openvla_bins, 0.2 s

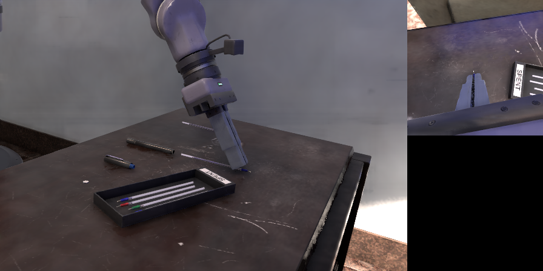R 58 42 680, 39 92 -1, -39 15 -91, 2. Camera 259, 11 -95 -30

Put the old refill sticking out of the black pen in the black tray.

129 118 124 128 128 128 12
